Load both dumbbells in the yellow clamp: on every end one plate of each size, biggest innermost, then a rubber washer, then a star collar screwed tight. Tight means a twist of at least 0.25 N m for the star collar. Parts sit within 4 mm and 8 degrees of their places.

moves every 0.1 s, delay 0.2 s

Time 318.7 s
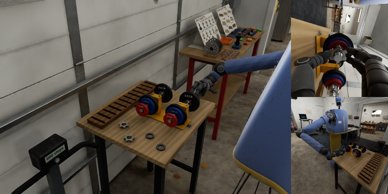C530 R568680562444500417496400503041t500466675i515530676m485530676e711625580

R500500498480500469500
R500500498484500475500
R500500498488500481500
R500499497491500486500
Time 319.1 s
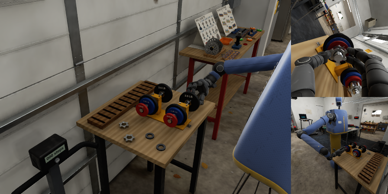C530 R567681562444500417454417531041t500466676i515530677m485530677e711629579

R502497497492500488500
R503496496494499491500
hold
hold
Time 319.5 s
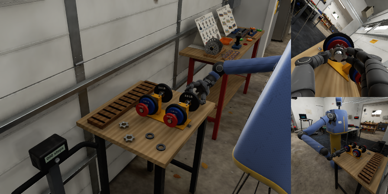C530 R567681562443500418440431541040t500467676i515529677m485528677e711631578

R503495496499500499500
hold
hold
R502495496498499497500
